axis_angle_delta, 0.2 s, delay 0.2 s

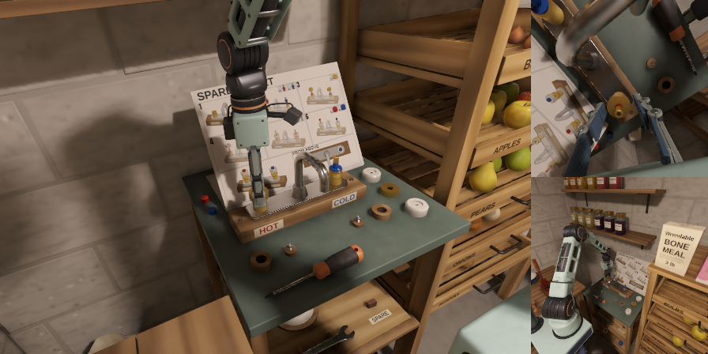R 533 167 100, 0 0 -100, -93 37 0, 56. Base. Camera 24 357 474, 78 -32 -54, -43 -90 -8

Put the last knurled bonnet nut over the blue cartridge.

position: 0.0 -0.3 3.7; rotation: -0.01 0.02 1.00 3.5; gripper: 6.2
base: 0.0 0.0 0.0
